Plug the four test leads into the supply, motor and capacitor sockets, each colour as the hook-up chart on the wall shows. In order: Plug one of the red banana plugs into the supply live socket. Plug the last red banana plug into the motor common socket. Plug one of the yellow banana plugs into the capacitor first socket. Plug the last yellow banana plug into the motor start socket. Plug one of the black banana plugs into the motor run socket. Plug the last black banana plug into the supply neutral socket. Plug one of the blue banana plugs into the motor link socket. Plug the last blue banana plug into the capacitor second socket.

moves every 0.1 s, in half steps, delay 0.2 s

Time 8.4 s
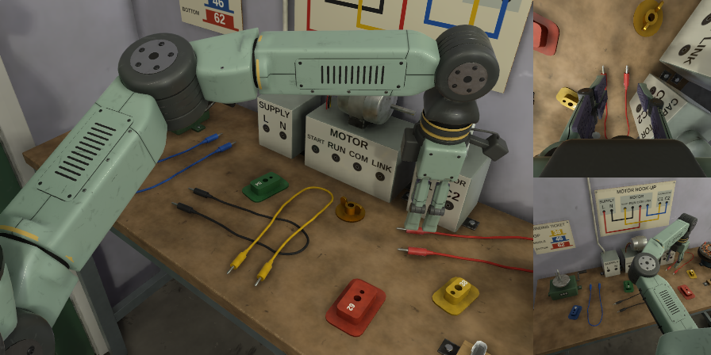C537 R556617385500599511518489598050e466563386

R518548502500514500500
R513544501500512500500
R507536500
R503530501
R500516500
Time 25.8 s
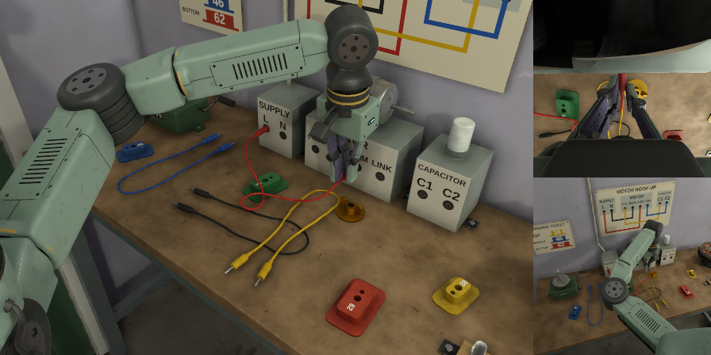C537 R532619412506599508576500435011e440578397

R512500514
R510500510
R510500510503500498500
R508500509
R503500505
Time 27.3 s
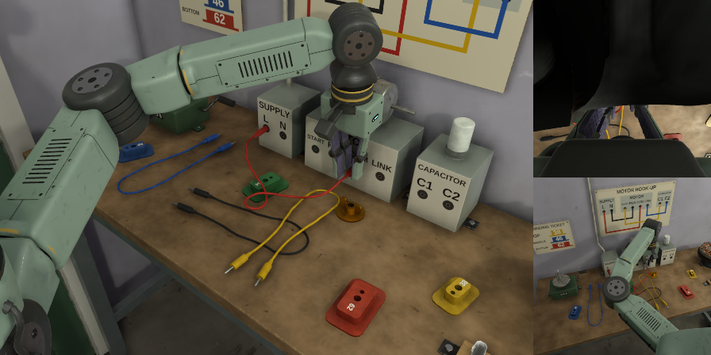C537 R533619414507599508576500435029e441577397

hold
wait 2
R493472493500498500500
R486444483500488500500
R475438471500456500500
R470456463498426501500
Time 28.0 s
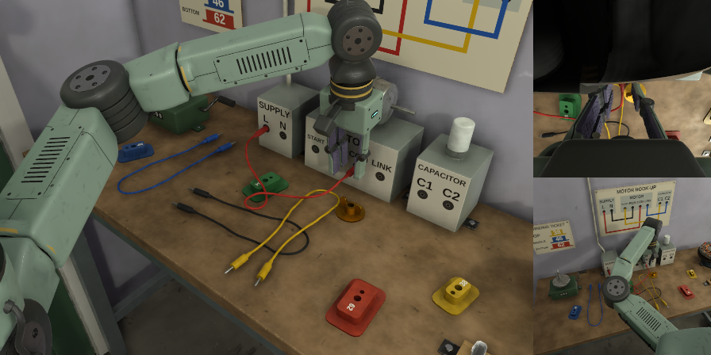C537 R531613412507599509578500438030e440574397

R467470459500410500500
R466482460500406500500
R465490459498404501500
R465494459497404499500
R465498459499404498500
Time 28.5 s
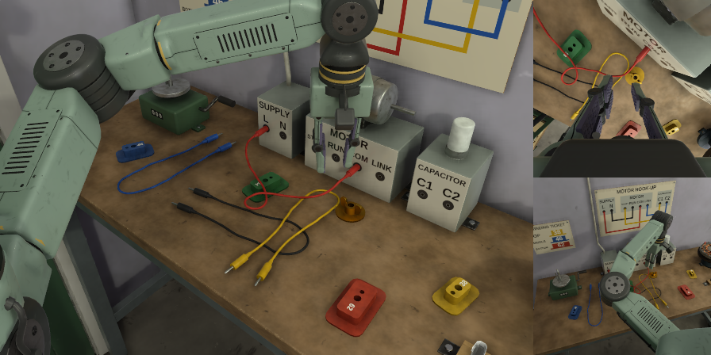C537 R522605401499599511599500513030e435565395

R466500458500406500500
R465504456498404501500
R465506456498404501500
R464506457498404501500
R466506458498406501500e472482490
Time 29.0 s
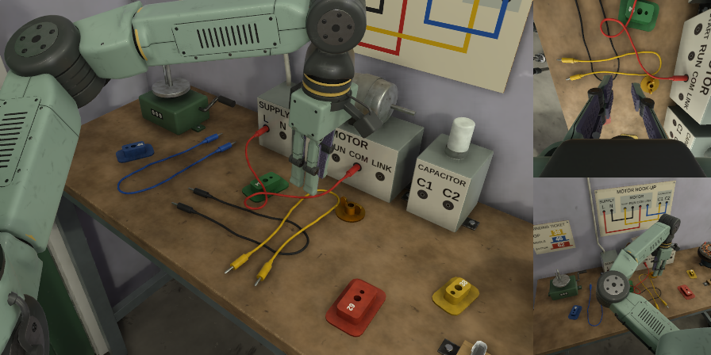C537 R513605389491599506551499586030e429558392

R466510458499402498500e468502500
R467512459499404498500e464500498
R467516459498406501500e467510501
R467520459498406501500e466518504
R470526463498404501500e463524506
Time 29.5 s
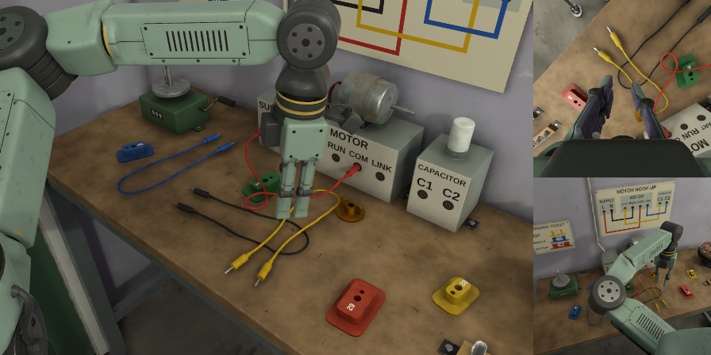C537 R503608378491600497465500594030e420556391

R471530464500408500500e460512498
R475534466500430500500e464518500
R478532471498458501500e474530508
R489522483498480501500e490526510
R497508495
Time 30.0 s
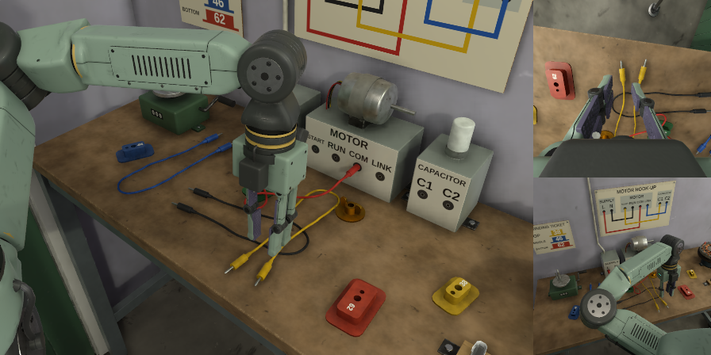C537 R495617368495599491412500548030e411562392

hold
hold
R504518509500500500500
R508536516500498500500
R508544516
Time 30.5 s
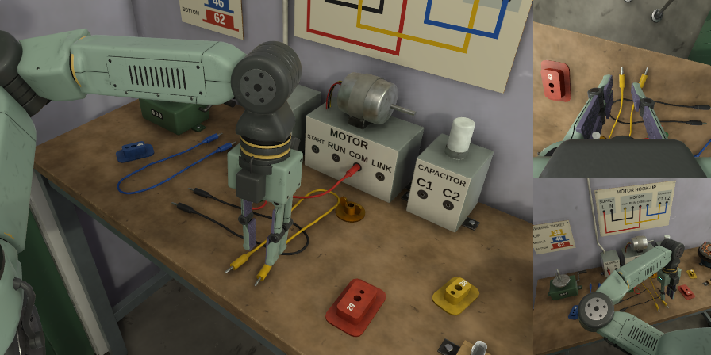C537 R496620369495599491412500547030e410564393

R505542511
R502536506
R501528502
R500516500
hold
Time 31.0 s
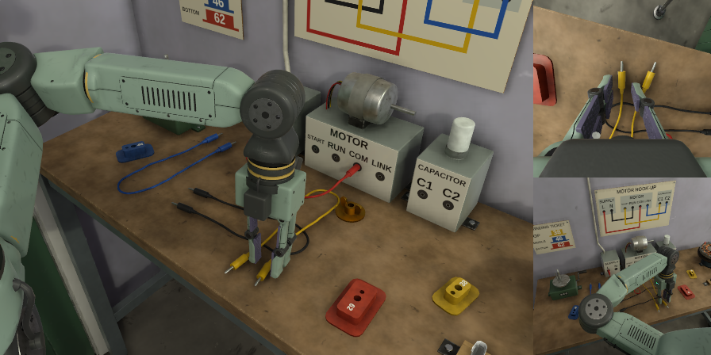C537 R497629371495599491411500546030e411569394

R500500500
hold
R500500500500498500470
hold
R500500500500500500500
hold
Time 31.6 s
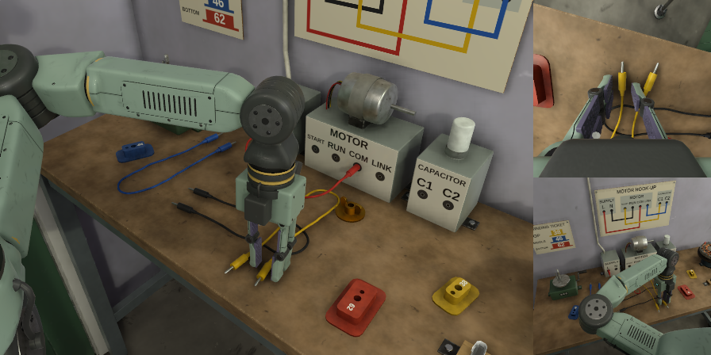C537 R497630371495599491411500545025e411569394

hold
hold
hold
hold
hold
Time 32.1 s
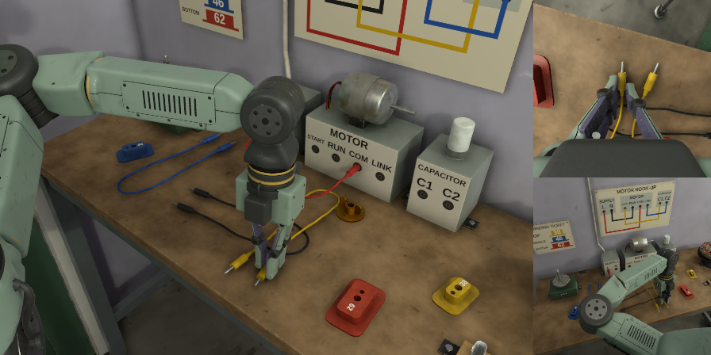C537 R497630371495599491411500546011e411569394

hold
R503468501
R507432503
R509404503500504500500
R512390504500514500500
R514392503500544500500
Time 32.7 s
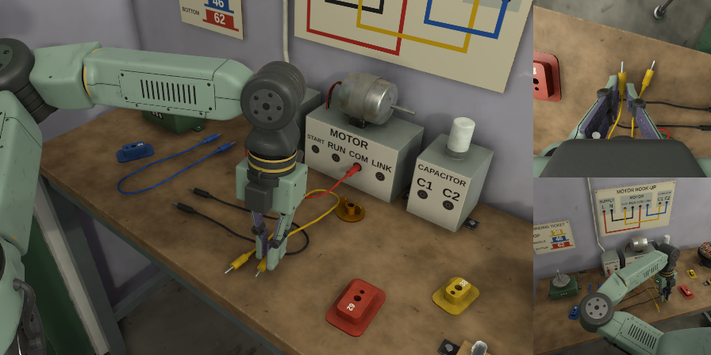C537 R498617372495599491412500547011e412563393

R511402502500572500500
R515412504501588502500
R518418505501592502500
R529424507499594503500e560482496
R540432512500592500500e560472488
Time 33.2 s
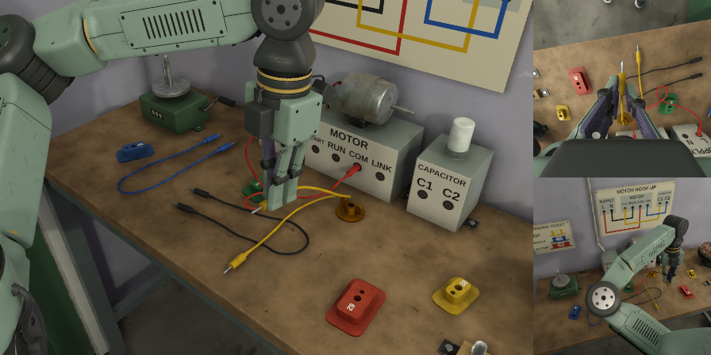C537 R502593373492600495449500586011e423558392

R553440514500594500500e561462480
R562450516502594499500e560458474
R570466518502592499500e561468476
R577480520502590499500e564484480
R580492521502592499500e568498485
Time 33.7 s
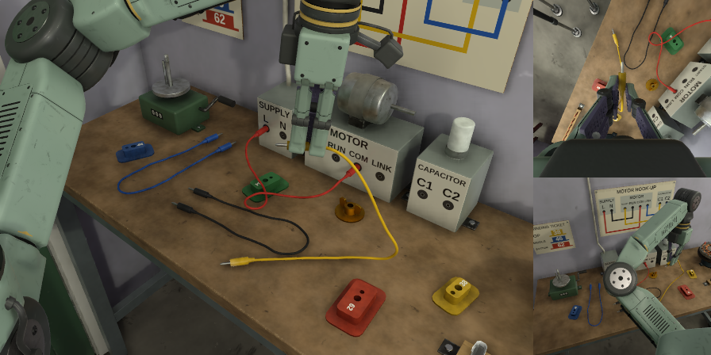C537 R515576376490599503533500594011e440549387

R580502521502592499500e565512492
R581512522502594499500e564522495
R578524522501592497500
R572540521501594497500
R564552519502592499500
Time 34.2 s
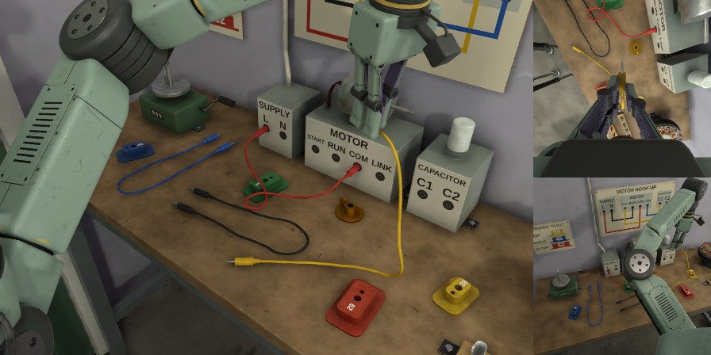C537 R538576382497599510596500527011e458552384

R550566517502592499500
R535578512500590500500
R522596511500576500500e488550525
R514608510499558498500e478540525
R510604510499532498500
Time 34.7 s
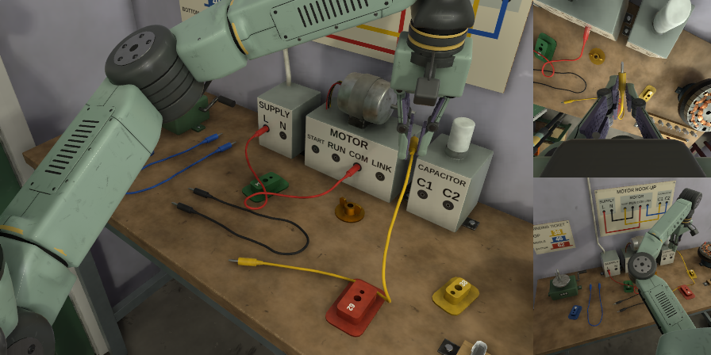C537 R550595386505599509586501449011e463565388

R507594510
R508574509
R510550510
R505526507
hold
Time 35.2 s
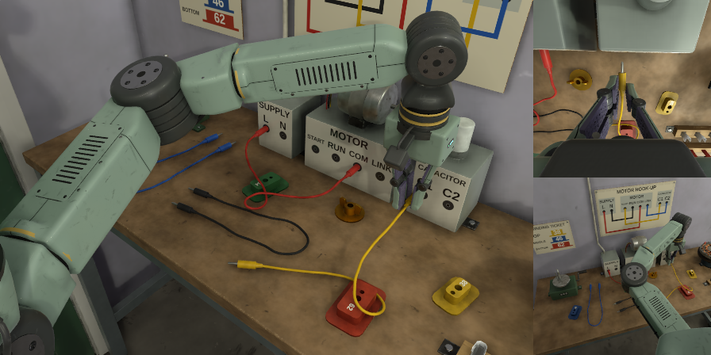C537 R553617388506599508578500437011e461575392

hold
hold
hold
R502500503500502500500
R505502507500504500500
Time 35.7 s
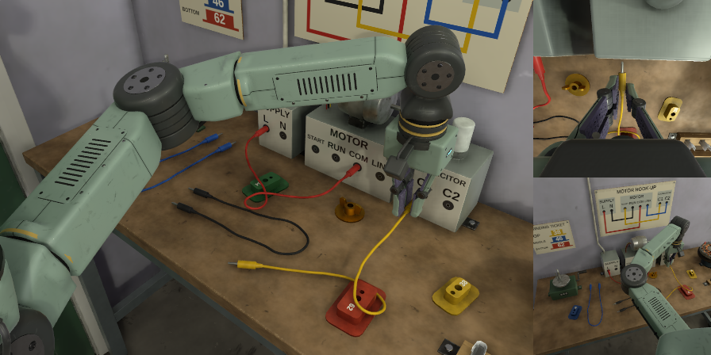C537 R553619389507599508578500437011e460575392

R508502509500504500500
R510500510
R511500512
R512500514
R513500515502500499500
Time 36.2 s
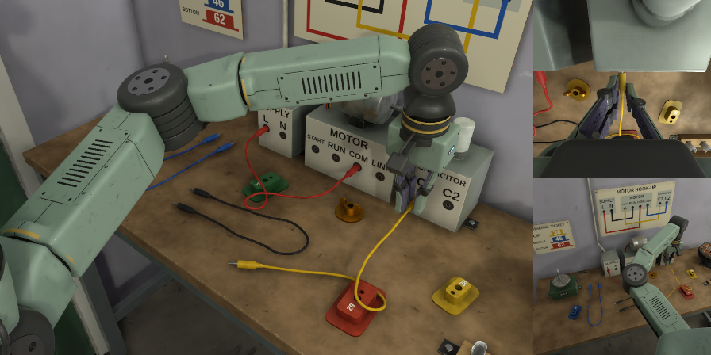C537 R555619391507599508576500435011e462575391

R513502515503500498500
R513502515
R512500514
hold
hold
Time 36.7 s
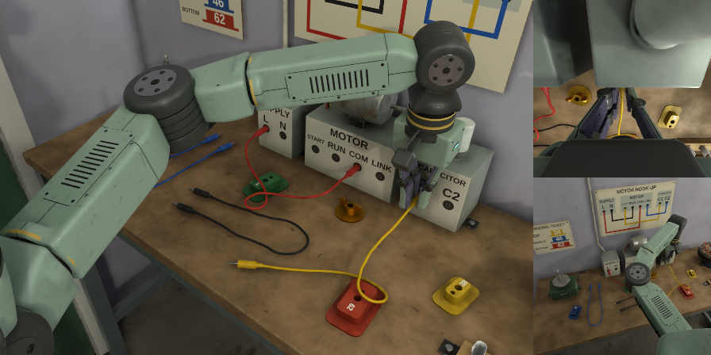C537 R557619394506600508576501435011e465576390

R506500505
R501500502
R500500500
R500498500500500500500
R500498500
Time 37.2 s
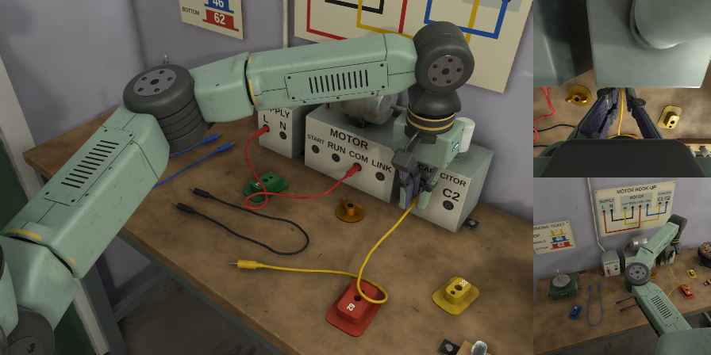C537 R557619394507599509576500435011e464575391

hold
hold
R500498500500500500519
hold
hold
hold
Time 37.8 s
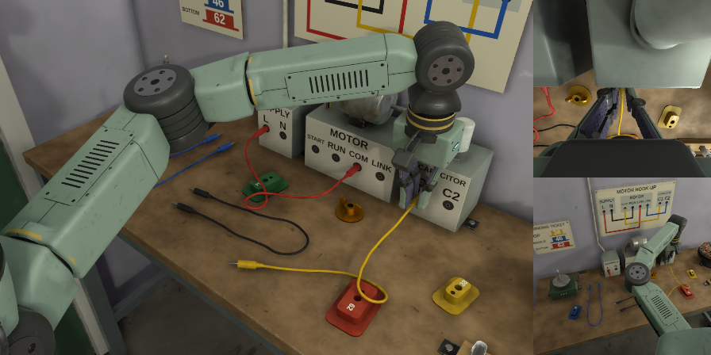C537 R557619394506599508576500435013e464575390

hold
hold
hold
hold
R493472493500498500500
R480444485500492500500
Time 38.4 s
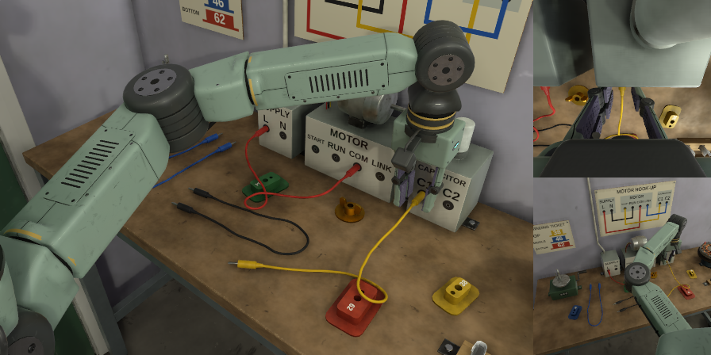C537 R557618393506599508576500436030e464575390

R453436477500464500500
R426444473500434500500
R409464470500416500500
R402482470500408500500
R399498472498404501500
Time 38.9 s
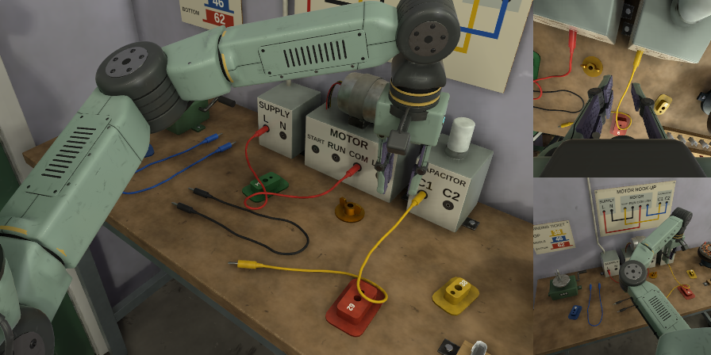C537 R539605386502599511598500481030e453566392

R399504472497404499500
R399506472498404501500
R396508472498402501500
R402514473498406501500
R402522473497406502500
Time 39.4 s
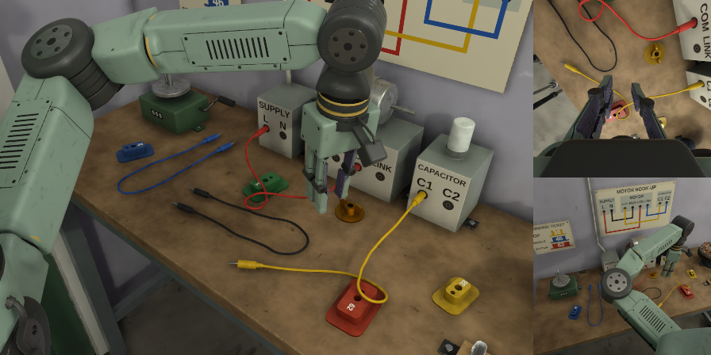C537 R512606379494599509576498565030e430559393

R408532471497408502500e416492487
R414540474497414499500e422518495
R433544480498440501500e437526500
R458538488498472501500
R478524493498490501500
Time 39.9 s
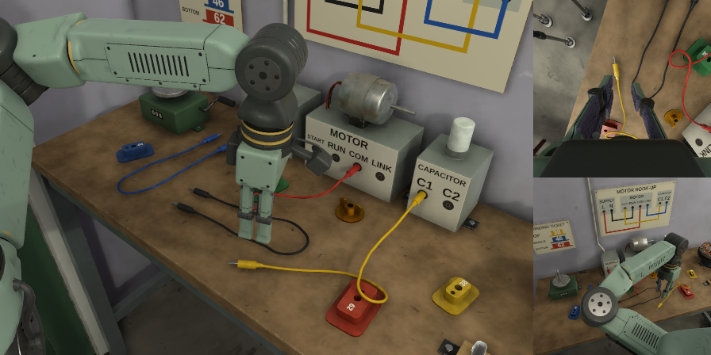C537 R490616373490599502517499599030e409559390

R493508497
hold
hold
R512518499500498500500
R521536498
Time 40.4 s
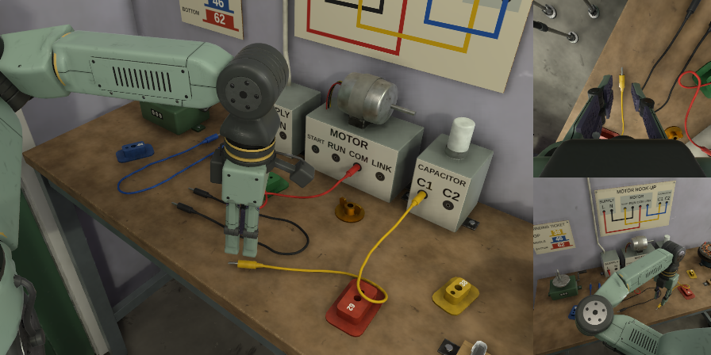C537 R489618372490599502514500599030e406561390

R518544498
R513542498
R506536498
R503530501
R500516500
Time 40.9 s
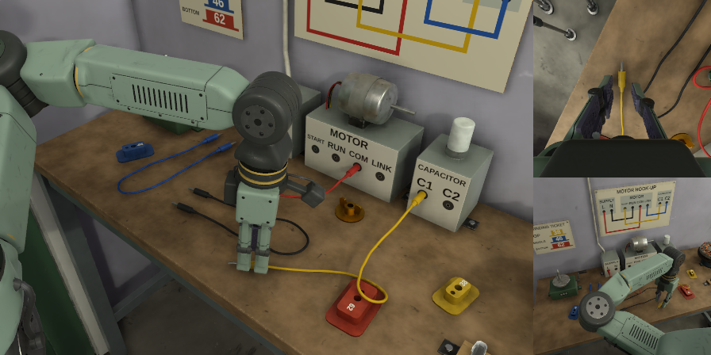C537 R492629372490599501513500599030e411564393

R500504500
hold
hold
R500500500500500500470
hold
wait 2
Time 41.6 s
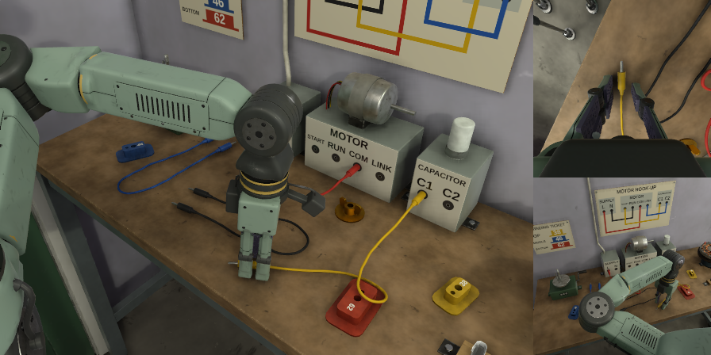C537 R492630372490599501513500599026e411565393

hold
hold
hold
hold
hold
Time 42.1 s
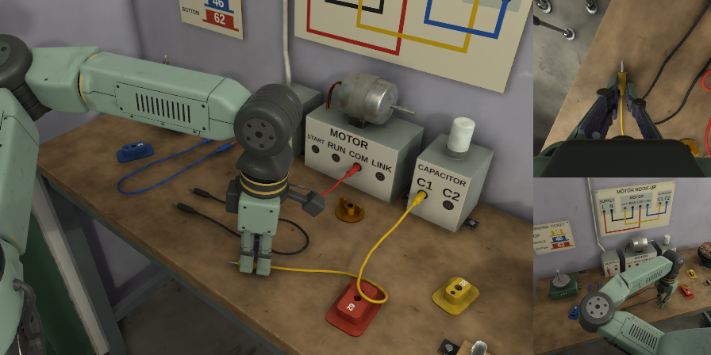C537 R492630372490599501513500599011e411565393

hold
R499468503
R502434506
R504404509500502500500
R503388512500510500500
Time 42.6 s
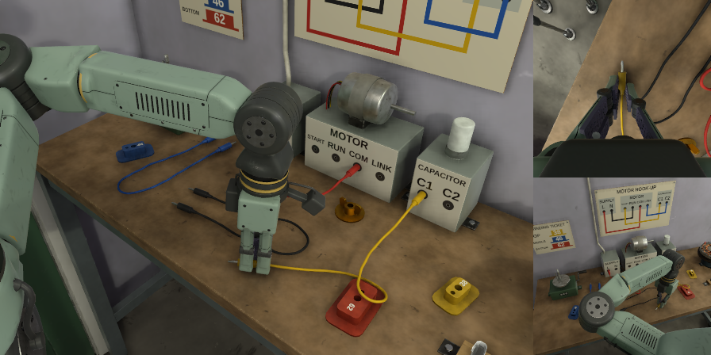C537 R492625372490599502513500599011e411562392

R505380514501536502500
R504378517501562502500
R508384526501578502500
R514390541500586500500
R520406564498590501500e529484497
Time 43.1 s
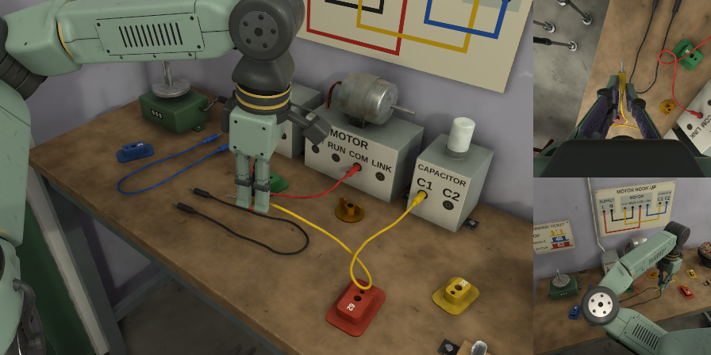C537 R494591377492599506552499586011e414555389

R527430586501588502500e527480494
R534456603503588501500e530496501
R537484615503590501500e531514510
R537516618502590499500e524516510
R534540607503590498500e516524513
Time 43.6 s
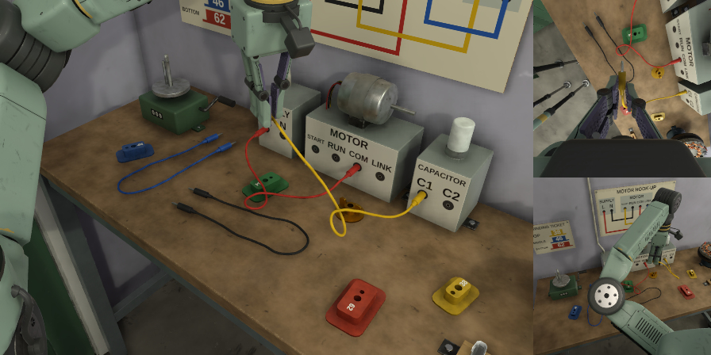C537 R502575400498600509598501519011e422554390

R529572589503592498500e509548523
R525598565502586499500e496554522
R517614539503568501500e482548517
R512618521502546499500e480552516
R509614513502524499500
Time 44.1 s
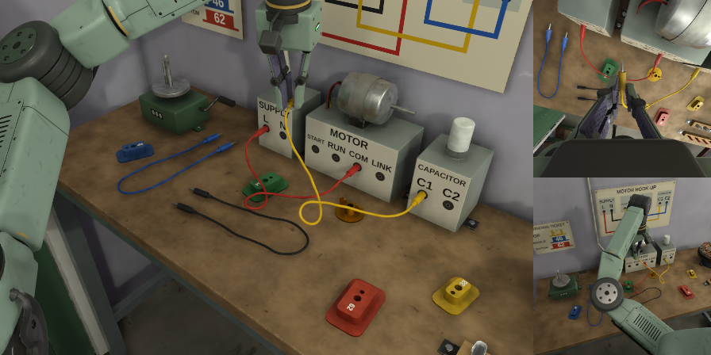C537 R509594421505600508584500446011e423565395

R508596512
R508572509500502500500
R508552509
R506528505
R502510503
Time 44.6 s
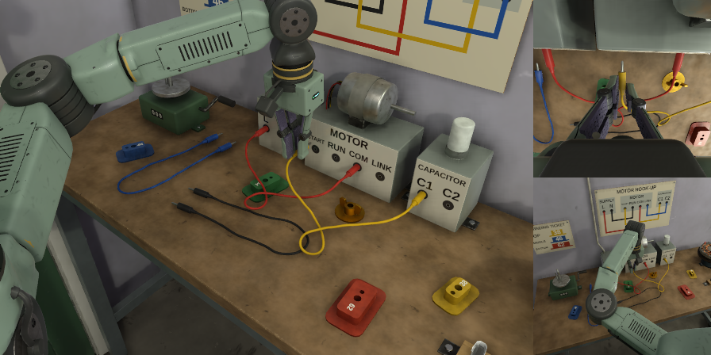C537 R511617423506600508577500437011e422576398

hold
hold
R505498507500502500500
R510498515502504499500
R514500517
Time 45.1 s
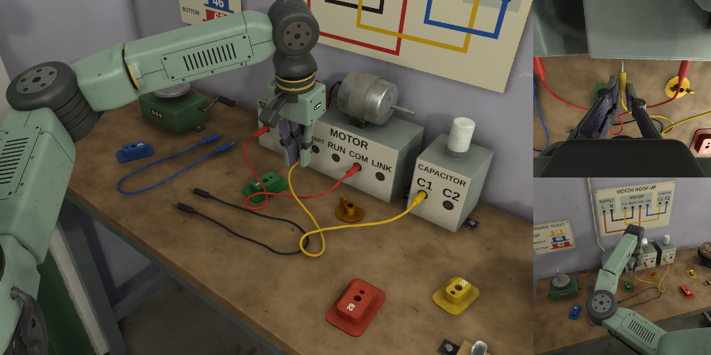C537 R512619425506599508577500436011e422577398

R513500515
R513500515
R514500517503500498500
R513502515
R513502515
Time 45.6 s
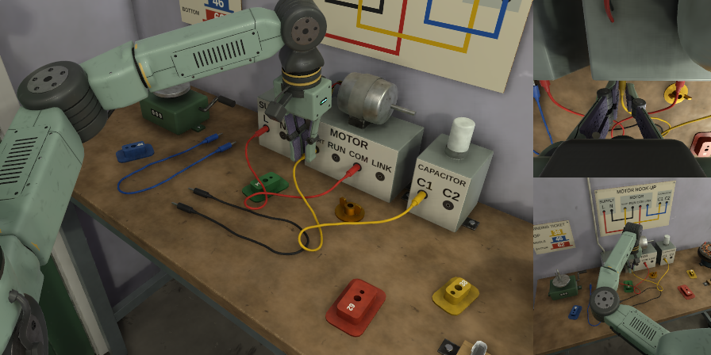C537 R515619428506600508576500435011e426577398

hold
hold
R503500505
R501500502
R499500498502500499500
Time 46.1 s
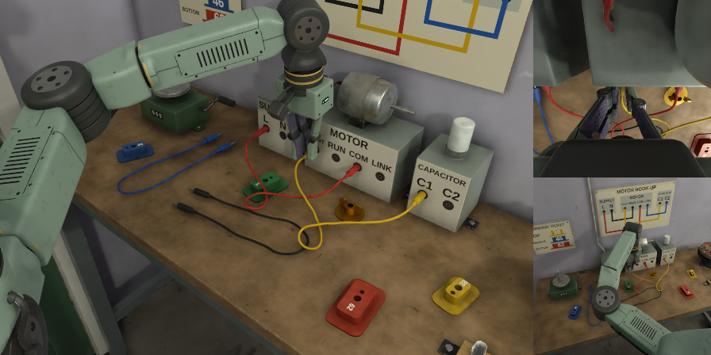C537 R515619428507599508576500435011e427577398

R499498498
hold
hold
R499498498498500501519
hold
hold
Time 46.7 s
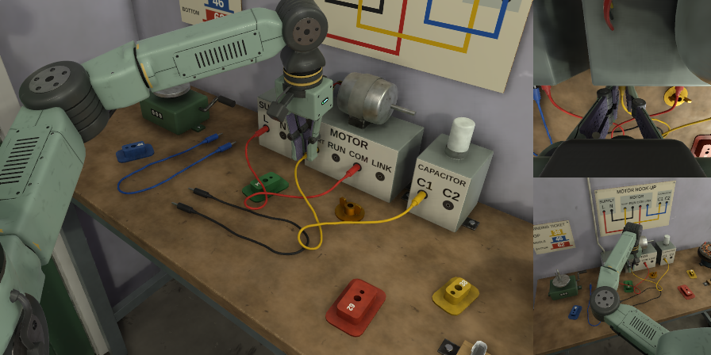C537 R515619428507599508576500435012e426577398

hold
hold
hold
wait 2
R493472493500498500500
R481444486500492500500
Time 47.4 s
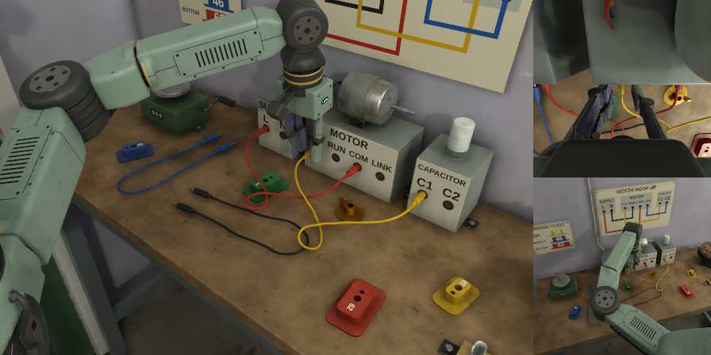C537 R515619428506599508576500435030e426577398

R454434476502464499500
R430446468500434500500
R412466463499416498500
R404484462499410498500
R402498463498408501500
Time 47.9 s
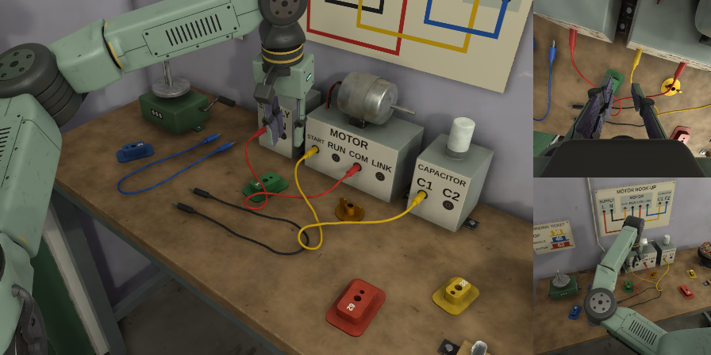C537 R501605421503599511596500473030e414568394

R402508463497406502500
R403516464498406501500
R403522464498408501500
R409532465497410499500
R417542467497416499500
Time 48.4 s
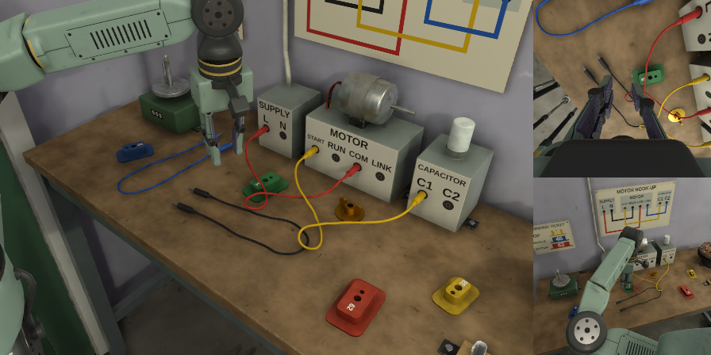C537 R475608412494599510583499555030e391562385

R440544476498442501500
R462538483498472501500
R482524491498488501500
R493508497
hold
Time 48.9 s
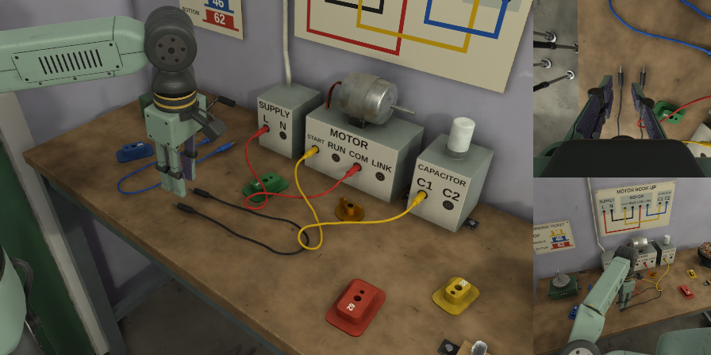C537 R460617406491599505550500587030e379564378

hold
R508518497500502500500
R514536493
R516546492500504500500
R511544495
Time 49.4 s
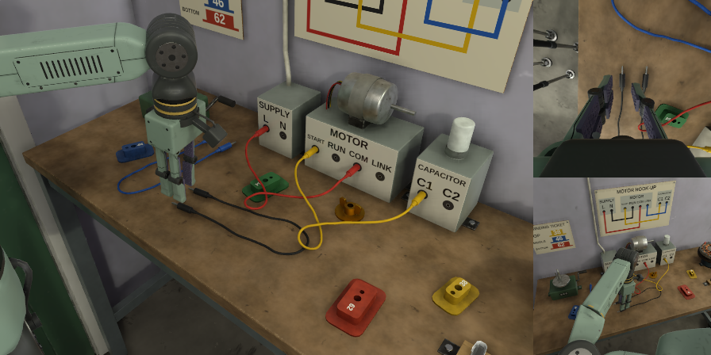C537 R461621405491599505550500586030e379565379

R505536497
R502528499
R502516499
R500504500
hold
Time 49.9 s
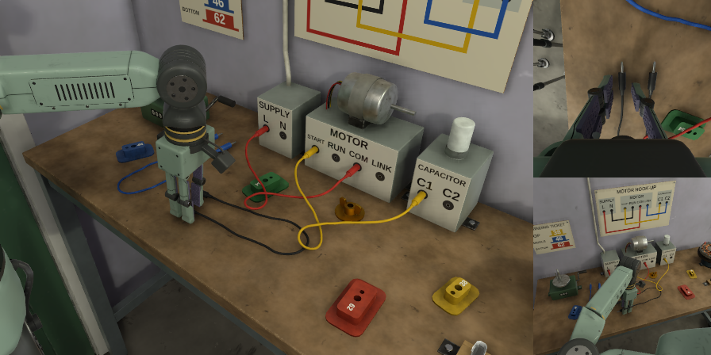C537 R463630404491599505551500586030e380569381

R500500500
R500500500500500500470
hold
hold
hold
hold
